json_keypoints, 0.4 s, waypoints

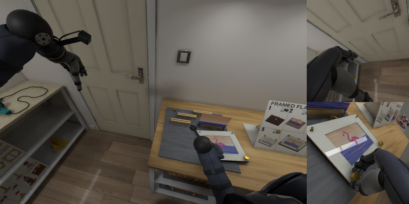R 312 -390 47, 0 0 -100, -2 -100 0, 17, tips 15 30 125, 24 62 126, 6 63 126, -10 43 56, -22 42 51. L 610 143 440, 0 0 -100, -100 0 0, 96, tips 15 12 123, 21 -106 124, 4 -106 125, -13 -107 122, -28 -104 102. Base. Camera 131 -23 686, 72 -21 -66, -28 -96 0
{"right": {"points": [311.8, -389.6, 166.6, 312.3, -371.3, 46.5, 311.5, -408.4, 46.6], "thumb": [14.5, 30.4, 124.8], "index": [24.3, 62.3, 125.6], "middle": [5.9, 62.6, 125.9], "ring": [-10.1, 43.2, 55.9], "little": [-21.8, 41.7, 51.3]}, "left": {"points": [609.9, 143.1, 560.4, 551.8, 142.7, 440.4, 667.8, 143.2, 440.3], "thumb": [15.1, 12.0, 123.1], "index": [21.1, -105.7, 124.2], "middle": [4.0, -106.2, 125.3], "ring": [-12.5, -106.9, 121.5], "little": [-28.1, -104.4, 102.2]}, "base": [0.0, 0.0, 0.000]}

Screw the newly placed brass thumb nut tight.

{"right": {"points": [311.3, -390.0, 167.1, 294.4, -371.1, 47.0, 328.3, -409.9, 47.2], "thumb": [14.5, 23.5, 124.5], "index": [24.2, 70.0, 125.3], "middle": [5.9, 70.4, 125.6], "ring": [-10.1, 41.2, 61.9], "little": [-21.8, 40.7, 54.3]}, "left": {"points": [609.3, 142.3, 561.0, 551.4, 142.0, 440.9, 667.4, 142.5, 441.0]}, "base": [-0.1, 0.0, 0.000]}
